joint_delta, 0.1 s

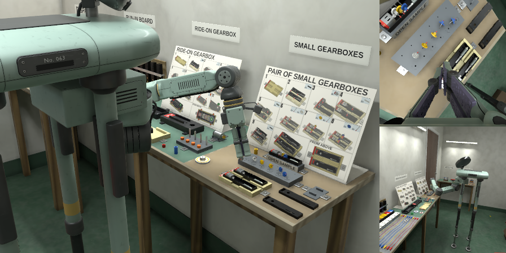R joints -64 85 74 125 75 89 -15, 610 -59 76, -2 -33 -94, -73 -64 24, 1. Torso joints 610. Base. Camera -261 -836 628, 59 71 -37, 77 -64 -1

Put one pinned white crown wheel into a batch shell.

R549539501543508531554499 B500500500
